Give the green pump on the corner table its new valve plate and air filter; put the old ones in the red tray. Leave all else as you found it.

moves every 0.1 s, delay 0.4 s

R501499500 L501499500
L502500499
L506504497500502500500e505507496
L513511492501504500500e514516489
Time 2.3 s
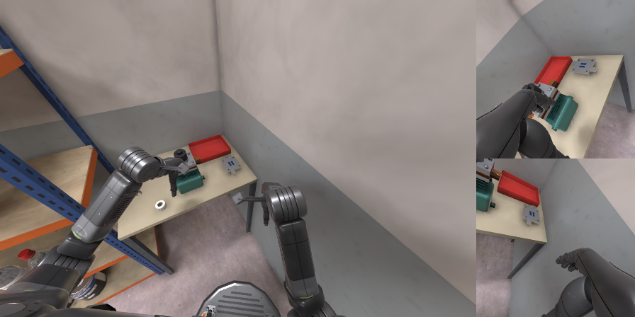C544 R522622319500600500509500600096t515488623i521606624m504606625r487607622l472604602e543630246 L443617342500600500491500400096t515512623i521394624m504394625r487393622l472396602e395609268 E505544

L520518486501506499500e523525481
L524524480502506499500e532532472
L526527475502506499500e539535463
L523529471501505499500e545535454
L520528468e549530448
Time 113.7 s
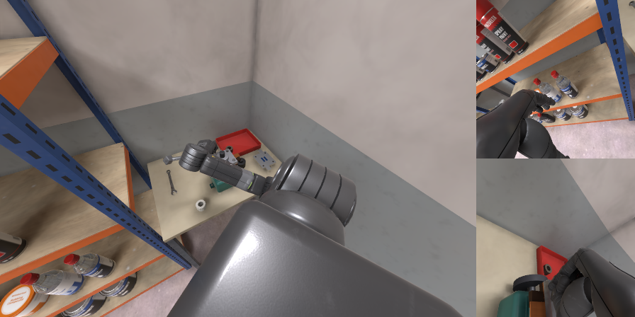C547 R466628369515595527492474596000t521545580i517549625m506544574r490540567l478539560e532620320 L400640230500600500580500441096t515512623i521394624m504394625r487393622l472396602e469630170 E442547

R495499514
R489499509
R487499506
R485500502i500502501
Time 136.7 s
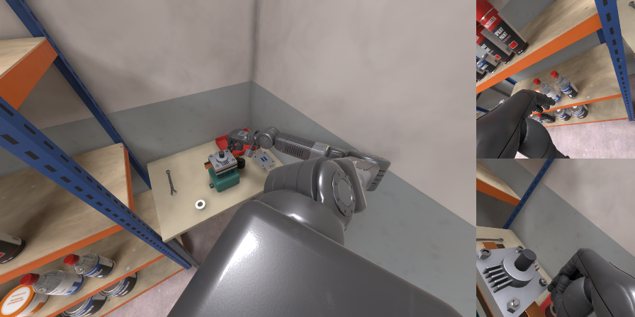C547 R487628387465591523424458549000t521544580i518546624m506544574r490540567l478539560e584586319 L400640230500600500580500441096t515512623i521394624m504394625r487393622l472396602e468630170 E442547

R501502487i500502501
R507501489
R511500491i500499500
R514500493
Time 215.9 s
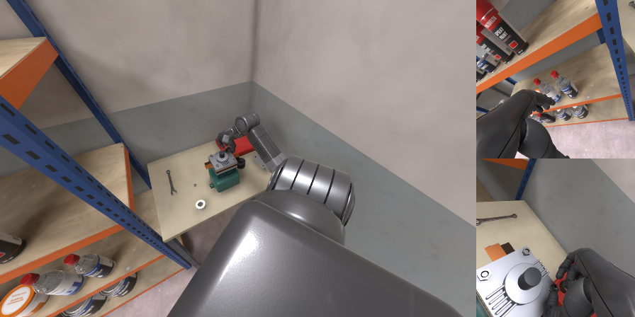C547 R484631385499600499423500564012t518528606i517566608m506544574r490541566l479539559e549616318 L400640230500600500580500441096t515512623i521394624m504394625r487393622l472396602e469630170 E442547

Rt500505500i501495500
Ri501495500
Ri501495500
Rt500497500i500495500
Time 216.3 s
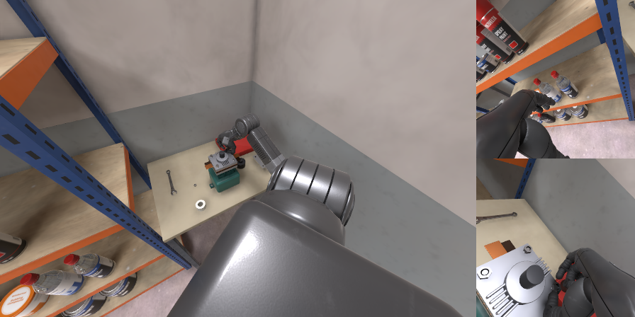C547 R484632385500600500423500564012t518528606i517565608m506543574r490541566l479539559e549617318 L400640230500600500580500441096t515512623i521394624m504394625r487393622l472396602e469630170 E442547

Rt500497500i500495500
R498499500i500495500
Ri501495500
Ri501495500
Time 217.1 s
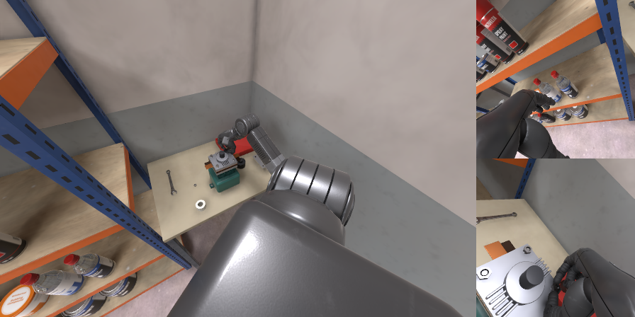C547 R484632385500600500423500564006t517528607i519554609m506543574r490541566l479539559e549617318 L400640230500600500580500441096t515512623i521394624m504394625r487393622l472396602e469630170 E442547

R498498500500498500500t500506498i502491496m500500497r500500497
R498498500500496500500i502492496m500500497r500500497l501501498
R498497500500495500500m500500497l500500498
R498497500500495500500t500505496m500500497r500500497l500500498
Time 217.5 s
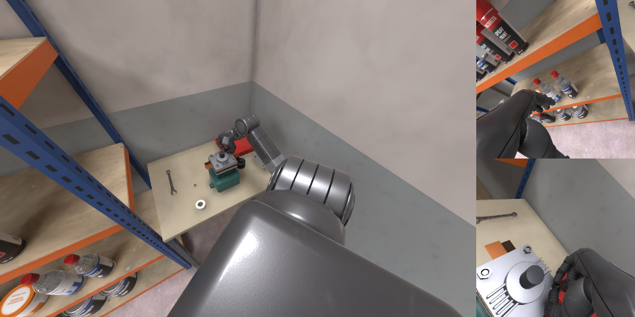C547 R484632385500600500423500564002t518533606i519555608m506544571r490540563l479539557e549617318 L400640230500600500580500441096t515512623i521394624m504394625r487393622l472396602e469630170 E442547

R498497500500496500500
R498498500500497500500m500500497r500501497l500501498
R498496500
R499494500m500500497r500501498l500501498
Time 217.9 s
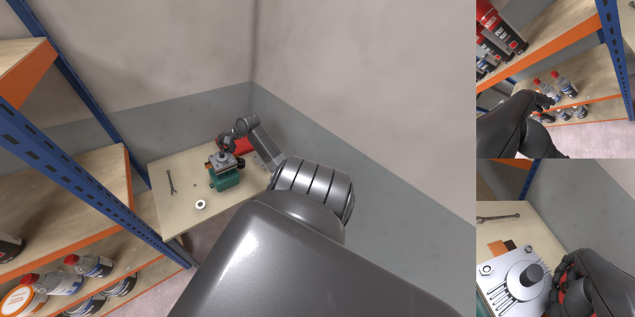C547 R484631385500600500420500560002t518533607i520555609m506544568r490540560l479540554e549616319 L400640230500600500580500441096t515512623i521394624m504394625r487393622l472396602e469630170 E442547

R499490499
R499489499t500503498m500501498r499501498l500501499
R499491499
hold
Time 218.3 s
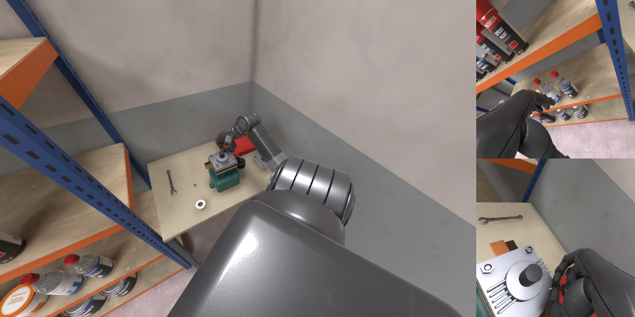C547 R484630385500600500418500557001t518534606i520556609m506544564r490541558l479541552e550615320 L400640230500600500580500441096t515512623i521394624m504394625r487393622l472396602e469630170 E442547

hold
hold
R492497509
R483495518
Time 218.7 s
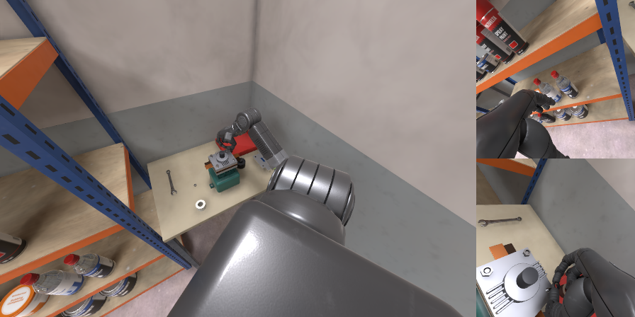C547 R484627385500600500418500558002t518534606i520556609m506545563r490542556l478542551e550614321 L400640230500600500580500441096t515512623i521394624m504394625r487393622l472396602e469630170 E442547

R469498524
R457506521500501500500
R449515513500503500500
R446521504501504500500e459507503
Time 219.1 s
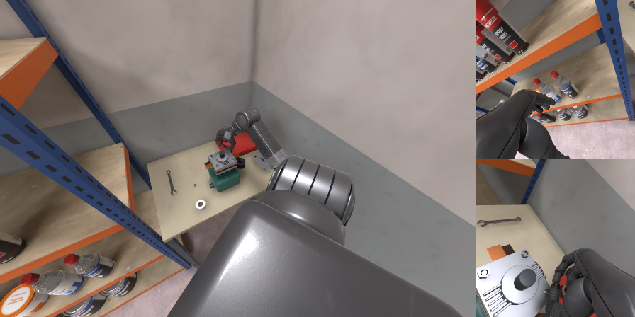C547 R480626389500600500418500558002t518534606i520556609m506545562r490542556l478542551e547613324 L400640230500600500580500441096t515512623i521394624m504394625r487393622l472396602e469630170 E442547

R446526494501505500500
R448528486501505500500
R453529476500505500500
R460530468500505500500
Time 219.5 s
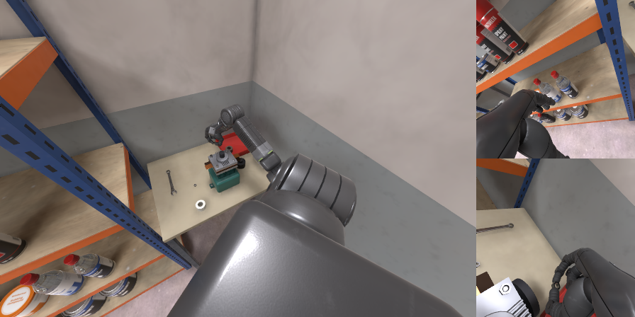C547 R462632393500600499420500560002t518534606i520556609m506545562r490542556l478542551e534612330 L400640230500600500580500441096t515512623i521394624m504394625r487393622l472396602e469630170 E442547

R469530458500505500500
R477527452501504501500
R483525447501504501500
R487525447501504500500
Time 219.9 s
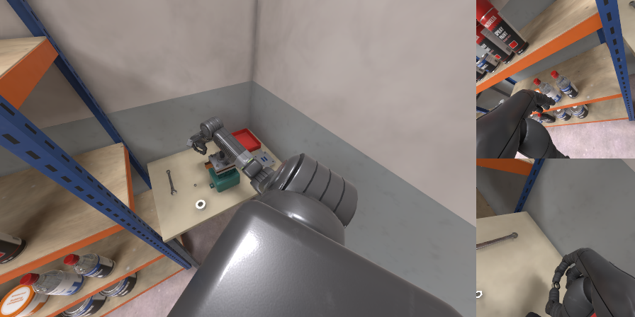C547 R447643386500600499424501565002t518534606i520556609m506545562r490542556l478542551e522617324 L400640230500600500580500441096t515512623i521394624m504394625r487393622l472396602e469630170 E442547

R490529449500504500500
R491533452500504500500
R493539465
R495541480e508503490
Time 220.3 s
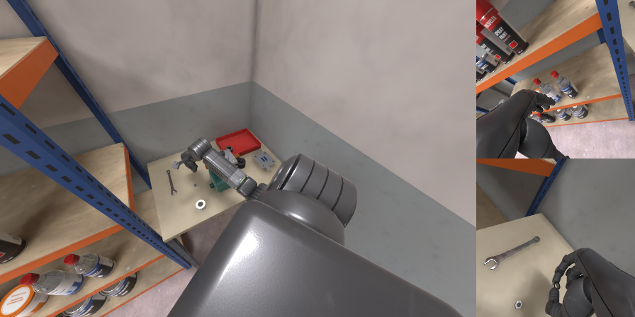C547 R439653367500600500428500569002t518534606i520556609m506545562r490542556l478542551e521625311 L400640230500600500580500441096t515512623i521394624m504394625r487393622l472396602e469630170 E442547

R499537493e509499502
R501528499
R500517501
R499510500
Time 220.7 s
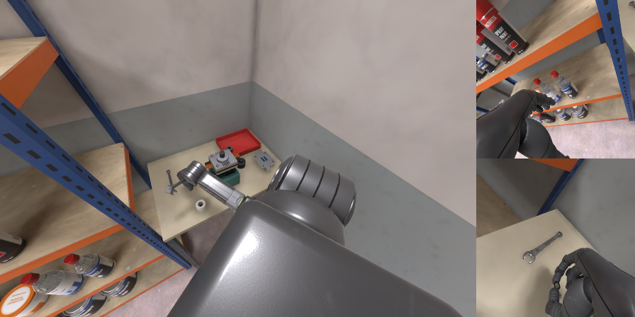C547 R436667353500600500430500572002t518534606i520556609m506545562r490542556l478542551e523629300 L400640231500600500580500441096t515512623i521394624m504394625r487393622l472396602e469630171 E442547

Rt501503498i500490494r500501500
hold
hold
hold
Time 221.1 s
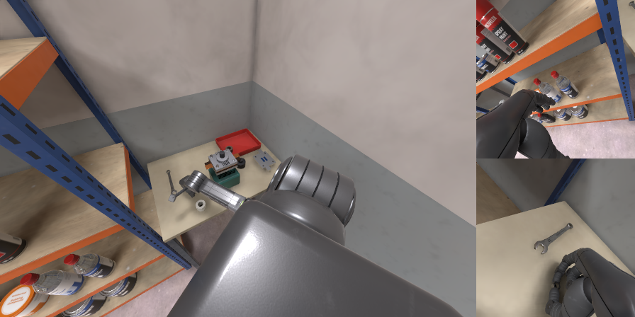C547 R437676352500600500430500572002t518534606i520556609m506545562r490542556l478542551e524628300 L400640230500600500580500441096t515512623i521394624m504394625r487393622l472396602e469630170 E442547

hold
R500500500
R501500501
hold
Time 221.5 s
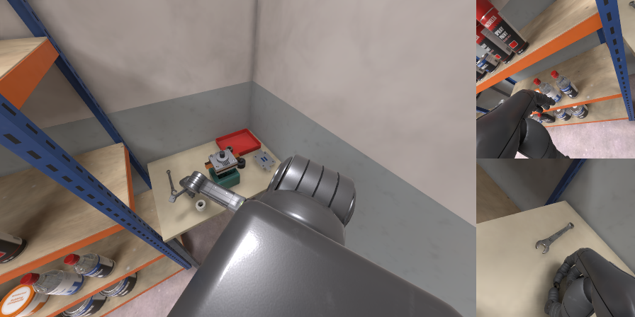C547 R437676352500600500430500572002t519533607i518556609m506545562r490543556l478542551e524628300 L400640230500600500580500441096t515512623i521394624m504394625r487393622l472396602e469630170 E442547

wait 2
Rt499503499i501493496
Rt500501500i501497499
Rt500499500i500501500
Rt500499499
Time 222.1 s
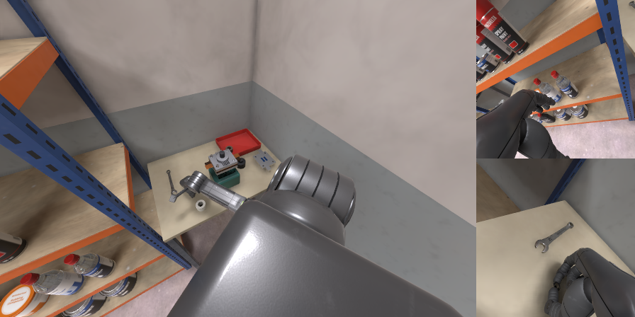C547 R437676353500600500430500572002t519533607i518556609m506545562r490543556l478542551e524628300 L400640230500600500580500441096t515512623i521394624m504394625r487393622l472396602e469630170 E442547

Rt500498500i499502500
Rt500497500i499502500
Rt500495500i499507499m500500502r500499501l500499501
Rt499495500i499509499m500499506r500498504l500499504
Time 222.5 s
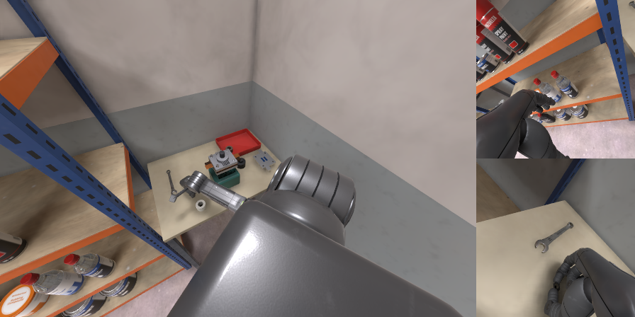C547 R437676353500600500430500572004t519532607i518557609m506545562r490543556l478542551e524628300 L400640231500600500580500441096t515512623i521394624m504394625r487393622l472396602e469630171 E442547

Rt499498500m500498507r500499503l500499503
Rt499502499i500502499m500499507r500499507l501499505
Ri500499500m500500506l501499504
Rl501499504
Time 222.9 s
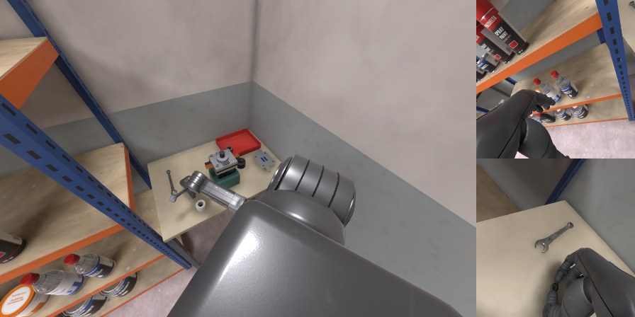C547 R437676353500600500430500572013t518526607i517565608m506544566r490541559l478541554e524628300 L400640230500600500580500441096t515512623i521394624m504394625r487393622l472396602e469630170 E442547

Rr500500502
Rm500500501r500500502
Rl500500501
hold
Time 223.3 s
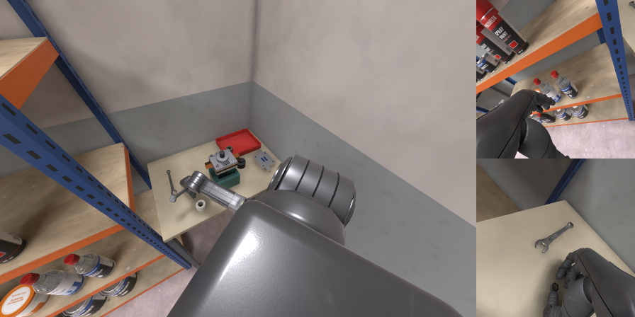C547 R437676353500600500430500572010t518529606i517565608m506543573r490540565l479539559e524628300 L400640230500600500580500441096t515512623i521394624m504394625r487393622l472396602e469630170 E442547

R498494499
R496483498
R490469496
R484457494
R487450497500501499500t500498501i500502500
R501447505501503498500
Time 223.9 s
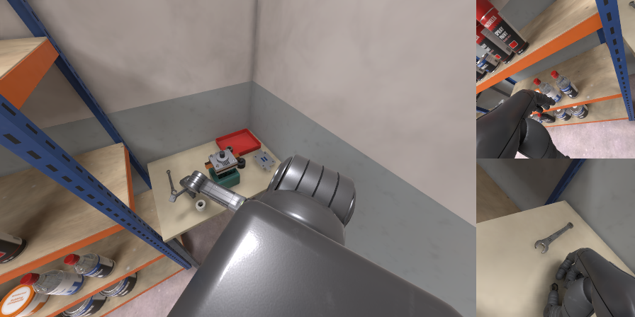C547 R436674352500600500430500572010t518529606i517565608m506543574r490540566l478539560e524628300 L400640230500600500580500441096t515512623i521394624m504394625r487393622l472396602e469630170 E442547

R518450515502506496500t500499500
R530455522503509494500
R537462525504511493500
R540466526504510493500
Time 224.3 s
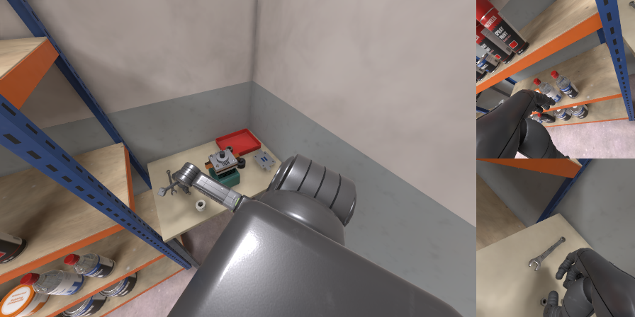C547 R433656352500600501432500573012t518528607i517566608m506543574r490540566l478539560e519628303 L400640231500600500580500441096t515512623i521394624m504394625r487393622l472396602e469630171 E442547

R542468528504510493500
R542468528504510493500
R541469527504511494500
R538471525504510494500
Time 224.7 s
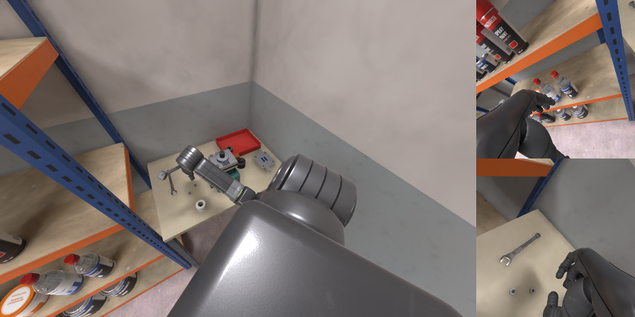C547 R448639362510599506442501582013t518528606i517567608m506543574r490540566l478539560e521625309 L400640230500600500580500441096t515512623i521394624m504394625r487393622l472396602e469630170 E442547

R531480521503507495500
R519493514
R509503506
hold
